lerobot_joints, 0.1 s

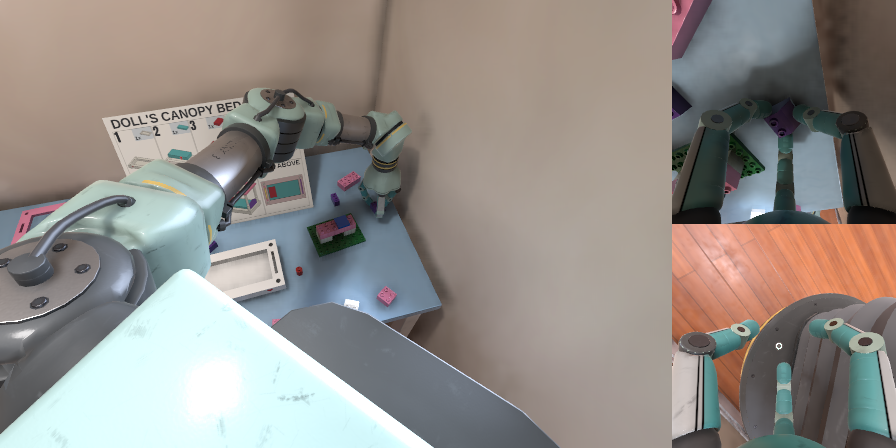R joints -9 14 -50 30 -142 49 94, -93 -237 426, -54 12 -84, 23 97 -1, 60, tips 0 -38 147, 33 19 147, -33 19 147. L joints 74 27 -104 55 -111 76 -21, 598 251 799, 0 -1 -100, 87 -49 0, 29, tips 0 20 145, 22 -10 146, -22 -10 146. Torso joints 434. Base. Head 34 54. Camera 85 41 1460, 49 33 -81, 56 -83 0
{"right_j1.pos": -8.9, "right_j2.pos": 14.2, "right_j3.pos": -49.8, "right_j4.pos": 29.6, "right_j5.pos": -141.9, "right_j6.pos": 49.0, "right_j7.pos": 94.1, "right_grip.pos": 42, "right_thumb_x.pos": 0.0, "right_thumb_y.pos": -37.6, "right_thumb_z.pos": 146.8, "right_index_x.pos": 33.0, "right_index_y.pos": 19.0, "right_index_z.pos": 146.8, "right_middle_x.pos": -33.0, "right_middle_y.pos": 19.0, "right_middle_z.pos": 146.8, "left_j1.pos": 73.7, "left_j2.pos": 26.7, "left_j3.pos": -103.6, "left_j4.pos": 55.3, "left_j5.pos": -111.4, "left_j6.pos": 75.8, "left_j7.pos": -20.6, "left_grip.pos": 21, "left_thumb_x.pos": 0.0, "left_thumb_y.pos": 19.5, "left_thumb_z.pos": 144.8, "left_index_x.pos": 21.9, "left_index_y.pos": -10.4, "left_index_z.pos": 146.0, "left_middle_x.pos": -21.7, "left_middle_y.pos": -10.2, "left_middle_z.pos": 145.8, "t1.pos": 434.1, "forward.pos": 0.0, "left.pos": 0.0, "turn_left.pos": 0.0, "pan.pos": 34.0, "tilt.pos": 53.8}

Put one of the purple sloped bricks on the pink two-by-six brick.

{"right_j1.pos": -8.9, "right_j2.pos": 14.2, "right_j3.pos": -49.8, "right_j4.pos": 29.6, "right_j5.pos": -141.9, "right_j6.pos": 49.0, "right_j7.pos": 94.1, "right_grip.pos": 42, "right_thumb_x.pos": 0.0, "right_thumb_y.pos": -38.1, "right_thumb_z.pos": 146.7, "right_index_x.pos": 33.1, "right_index_y.pos": 18.6, "right_index_z.pos": 146.9, "right_middle_x.pos": -33.1, "right_middle_y.pos": 18.6, "right_middle_z.pos": 146.9, "left_j1.pos": 74.4, "left_j2.pos": 27.2, "left_j3.pos": -103.7, "left_j4.pos": 56.4, "left_j5.pos": -111.5, "left_j6.pos": 76.3, "left_j7.pos": -20.2, "left_grip.pos": 10, "left_thumb_x.pos": 0.0, "left_thumb_y.pos": 19.4, "left_thumb_z.pos": 144.7, "left_index_x.pos": 16.0, "left_index_y.pos": -9.4, "left_index_z.pos": 143.9, "left_middle_x.pos": -15.8, "left_middle_y.pos": -9.2, "left_middle_z.pos": 143.8, "t1.pos": 434.1, "forward.pos": -0.1, "left.pos": 0.0, "turn_left.pos": 0.0, "pan.pos": 34.0, "tilt.pos": 53.8}
